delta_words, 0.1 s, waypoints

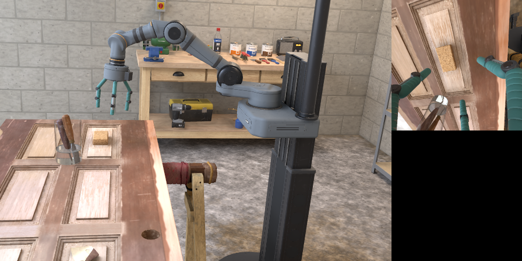R -326 584 1904, -9 99 -8, 77 12 63, 128. Base. Camera 1625, 2 32 95, 100 -6 0

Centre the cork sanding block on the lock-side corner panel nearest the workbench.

done
